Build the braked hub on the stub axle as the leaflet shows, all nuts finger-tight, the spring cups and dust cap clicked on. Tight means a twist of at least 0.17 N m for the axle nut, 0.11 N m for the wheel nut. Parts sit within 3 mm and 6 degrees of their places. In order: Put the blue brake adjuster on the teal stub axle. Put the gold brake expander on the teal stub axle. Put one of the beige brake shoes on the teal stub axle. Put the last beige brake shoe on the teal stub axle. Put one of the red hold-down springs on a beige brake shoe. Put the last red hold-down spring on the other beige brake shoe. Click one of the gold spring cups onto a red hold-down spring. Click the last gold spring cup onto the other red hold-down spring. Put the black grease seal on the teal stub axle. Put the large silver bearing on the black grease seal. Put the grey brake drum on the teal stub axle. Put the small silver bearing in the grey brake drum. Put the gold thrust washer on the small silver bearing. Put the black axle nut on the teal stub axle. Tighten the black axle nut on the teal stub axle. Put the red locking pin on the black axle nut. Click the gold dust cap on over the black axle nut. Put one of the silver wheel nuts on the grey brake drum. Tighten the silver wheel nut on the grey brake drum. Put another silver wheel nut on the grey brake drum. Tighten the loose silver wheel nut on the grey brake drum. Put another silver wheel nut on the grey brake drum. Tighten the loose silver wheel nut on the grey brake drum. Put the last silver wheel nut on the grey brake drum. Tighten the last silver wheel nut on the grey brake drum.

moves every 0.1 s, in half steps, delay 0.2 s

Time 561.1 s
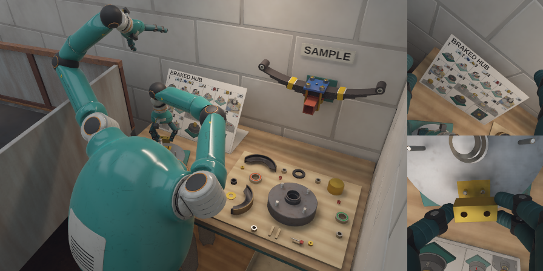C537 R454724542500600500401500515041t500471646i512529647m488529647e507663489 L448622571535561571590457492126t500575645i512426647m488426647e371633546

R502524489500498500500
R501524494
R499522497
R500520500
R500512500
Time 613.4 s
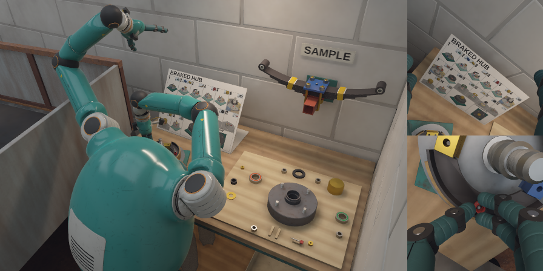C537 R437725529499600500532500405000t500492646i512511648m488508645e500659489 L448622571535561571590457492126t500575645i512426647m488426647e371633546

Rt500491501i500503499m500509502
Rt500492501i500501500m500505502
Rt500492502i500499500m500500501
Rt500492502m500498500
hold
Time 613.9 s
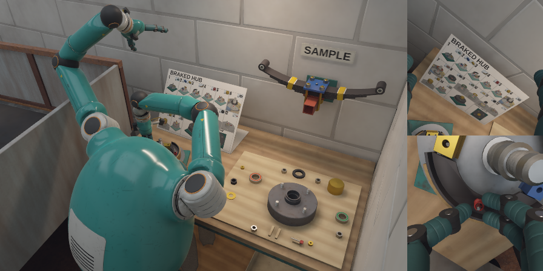C537 R437725529500600500532500405012t500487644i512516647m488517647e500659489 L448622571535561571590457492126t500575645i512426647m488426647e371633546

hold
R496484502t500492503
R496464502
R497436501t500498501
R501416498t500504499
R506404497t500505499
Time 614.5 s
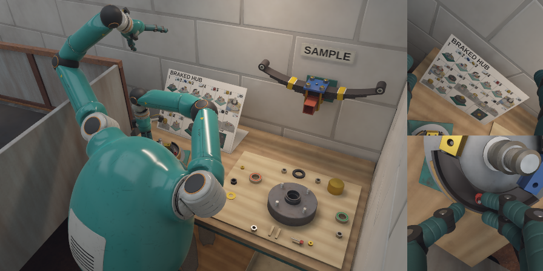C537 R437720530499600500532500405018t500479647i512514647m488515647e500657489 L448622571535561571590457492126t500575645i512426647m488426647e371633546

R516406496500504500500t500504499
R547432495500512500500
R579470491498518499500
R597508489498522499500
R597532489500524500500
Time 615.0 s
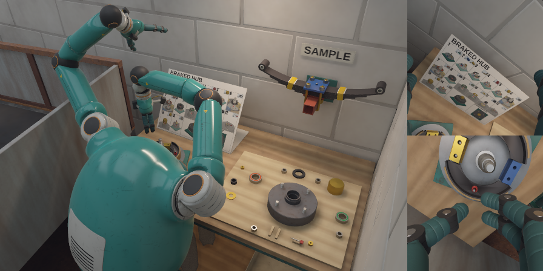C537 R444699529500600501527501404013t500484646i512514647m488515647e504645486 L448622571535561571590457492126t500575645i512426647m488426647e371633546

R596542491500524500500
R596544491498524499500
R597544489498524499500
R595542488500524500500
R595542488500524500500
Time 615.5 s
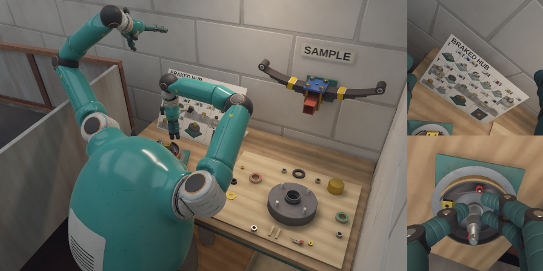C537 R470708526500600500505500400013t500484645i512514647m488515647e528648481 L448622571535561571590457492126t500575645i512426647m488426647e371633546

R595542488498522499500
R594542490498522499500
R596542491500524500500
R597542489500524500500
R595540488500522500500
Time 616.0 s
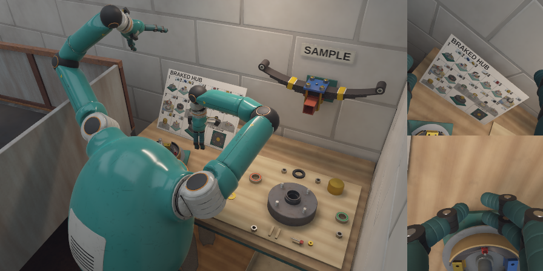C537 R496719522500600500483500402013t500484645i512514647m488515647e548654471 L448622571535561571590457492126t500575645i512426647m488426647e371633546

R595542488501522498500
R594542490501524498500
R592540489500524500500
R586536492500522500500
R567530493500516500500
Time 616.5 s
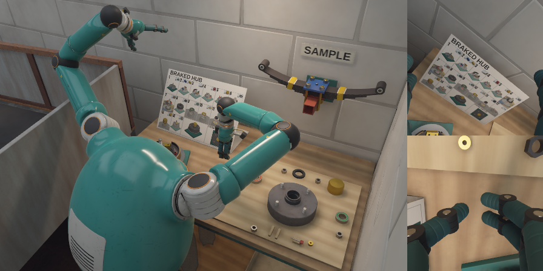C537 R522731519500600500461500408013t500484645i512514647m488515647e562661458 L448622571535561571590457492126t500575645i512426647m488426647e371633546

R542520495498510499500
R522508499
R507502500
hold
hold
